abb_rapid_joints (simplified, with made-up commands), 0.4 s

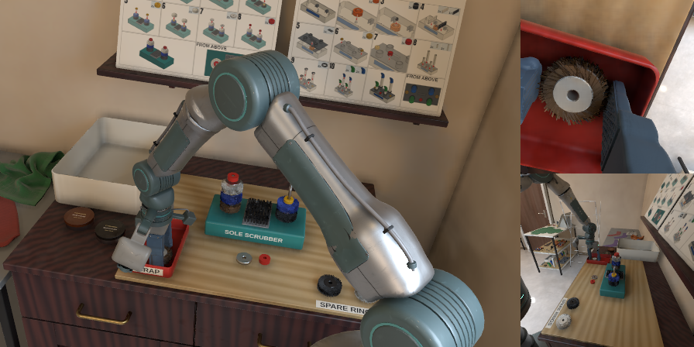R joints -46 53 91 0 35 -37, 448 435 33, 0 0 -100, -99 11 0, 56. Torso joints 329. Camera -409 270 855, 84 -5 -54, 1 -99 11
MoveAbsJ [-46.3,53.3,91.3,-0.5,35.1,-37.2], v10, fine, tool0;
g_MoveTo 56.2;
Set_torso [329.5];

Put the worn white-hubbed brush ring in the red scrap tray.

MoveAbsJ [-46.4,53.4,91.7,-0.5,34.2,-37.0], v20, fine, tool0;
g_MoveTo 71.2;
